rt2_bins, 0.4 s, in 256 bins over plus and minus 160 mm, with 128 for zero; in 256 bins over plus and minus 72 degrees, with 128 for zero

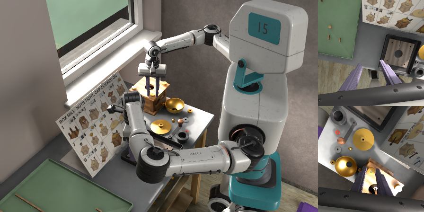R 497 -310 131, 0 0 -100, 99 14 0, 31. L 450 139 198, 0 0 -100, 5 -100 0, 61. Base. Camera 140 1009 1215, 18 -74 -65, -97 -24 0

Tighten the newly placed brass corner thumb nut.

0 128 128 128 128 128 220 193 128 128 128 128 128 128 134 128 128 128
